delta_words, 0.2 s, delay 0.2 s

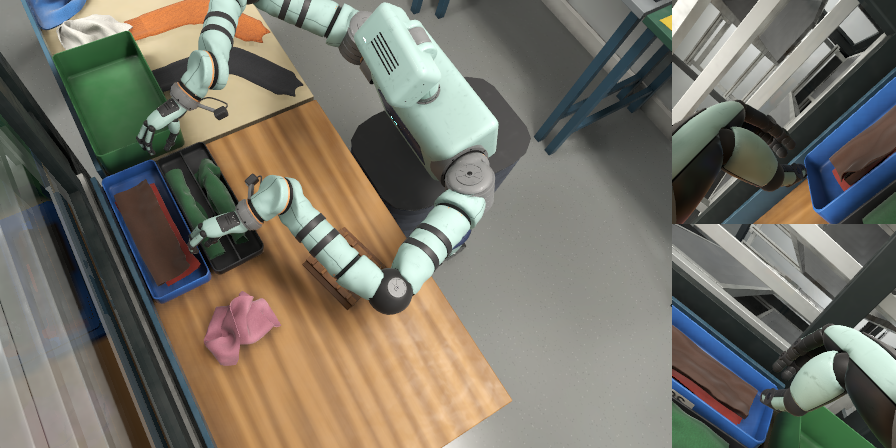R -303 983 603, -23 91 -34, -80 -37 -48, 21, tips 13 22 105, 18 56 105, 4 57 105. L -195 1015 394, -47 85 -23, 74 52 43, 19, tips 13 -24 104, 17 -55 105, 3 -55 106. Base. Camera 1938, 8 91 40, 100 -8 0

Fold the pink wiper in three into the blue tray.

R right 47 up 38 away 23 tipnear 6 ccw 5 tipright 10 open 3t500498500i500501500m500500500 L right 36 near 6 ccw 8 tipleft 4 close 1t500500500i501501500m500500500 B500500500
